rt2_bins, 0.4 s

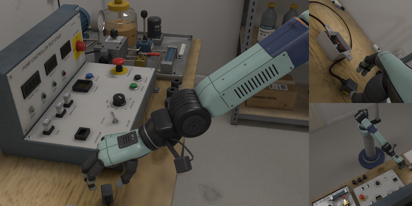R -12 739 59, -2 35 -94, -41 85 32, 43, tips 15 17 125, 23 75 125, 6 75 125, -10 40 66, -22 39 60. Camera -474 543 594, 82 16 -56, 19 -98 0

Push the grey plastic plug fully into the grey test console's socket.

0 128 128 115 128 128 128 159 128 132 127 128 126 127 128 126 127 128 128 128 129 128 127
